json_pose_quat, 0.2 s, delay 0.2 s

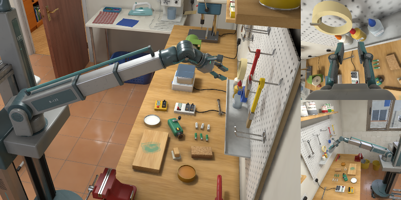R 956 212 495, 74 35 -57, -6 -82 -57, 32. Base. Camera 897 -977 1199, -18 78 -60, 97 22 0
{"arm": {"position": [0.956, 0.212, 0.495], "rotation": [0.264, -0.875, 0.146, -0.379], "gripper": 0.032}, "base": [0.000, 0.000, 0.000]}

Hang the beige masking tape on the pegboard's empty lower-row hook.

{"arm": {"position": [1.025, 0.215, 0.485], "rotation": [0.265, -0.874, 0.147, -0.379]}}
